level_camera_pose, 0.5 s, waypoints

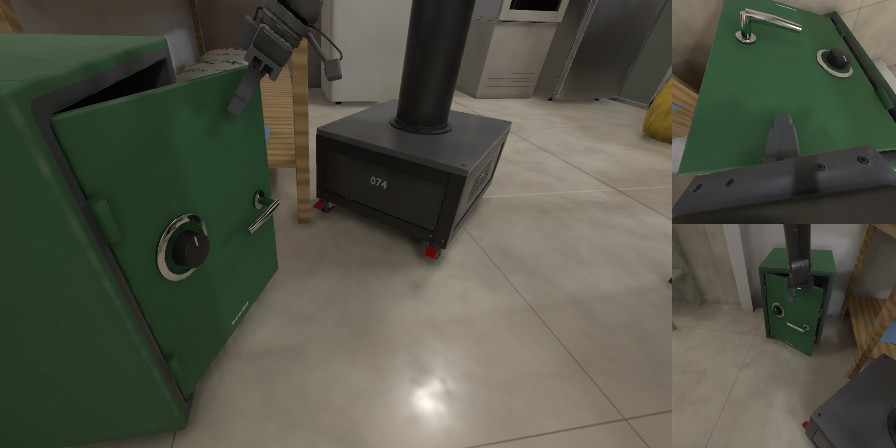R -150 132 501, -58 81 -7, 16 3 -99, 0. Camera 605, 2 57 82, 100 -3 0
R463533375442581493516503401000

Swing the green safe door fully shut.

R439533379435573478516484403000
